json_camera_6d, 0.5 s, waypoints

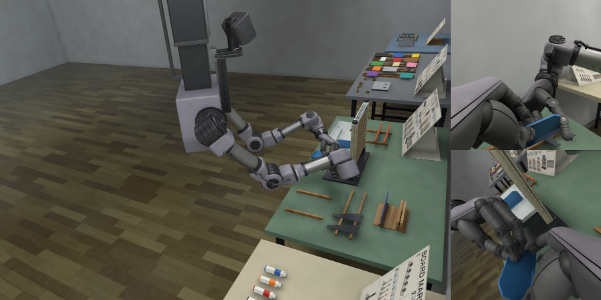R 472 85 1665, -61 8 79, 79 1 61, 43, tips 15 8 124, 24 88 126, 5 45 63, -12 43 55, -28 40 50. L 488 47 1666, -17 96 -21, -67 4 74, 0, tips 15 -40 123, 21 -52 124, 5 -52 125, -12 -43 56, -28 -39 51. Base. Camera 1095, -10 -87 -49
{"right": {"position": [0.472, 0.085, 1.665], "rotation": [-0.040, -0.996, 0.076, 0.790, 0.015, 0.612], "gripper": 0.043, "thumb": [0.015, 0.008, 0.124], "index": [0.024, 0.088, 0.126], "middle": [0.005, 0.045, 0.063], "ring": [-0.012, 0.043, 0.055], "little": [-0.028, 0.040, 0.050]}, "left": {"position": [0.488, 0.047, 1.666], "rotation": [-0.718, -0.269, -0.641, -0.674, 0.042, 0.737], "gripper": 0.000, "thumb": [0.015, -0.040, 0.123], "index": [0.021, -0.052, 0.124], "middle": [0.005, -0.052, 0.125], "ring": [-0.012, -0.043, 0.056], "little": [-0.028, -0.039, 0.051]}, "base": [0.000, 0.000, 0.000]}

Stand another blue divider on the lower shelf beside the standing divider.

{"right": {"position": [0.472, 0.085, 1.664], "rotation": [-0.040, -0.996, 0.076, 0.791, 0.015, 0.611], "gripper": 0.046, "thumb": [0.014, 0.006, 0.125], "index": [0.024, 0.089, 0.126], "middle": [0.005, 0.045, 0.063], "ring": [-0.012, 0.043, 0.055], "little": [-0.028, 0.040, 0.050]}, "left": {"position": [0.487, 0.047, 1.666], "rotation": [-0.717, -0.270, -0.642, -0.675, 0.040, 0.737], "gripper": 0.000, "thumb": [0.019, -0.068, 0.109], "index": [0.020, -0.039, 0.118], "middle": [0.005, -0.036, 0.116], "ring": [-0.012, -0.043, 0.056], "little": [-0.028, -0.040, 0.050]}, "base": [0.000, 0.000, 0.000]}
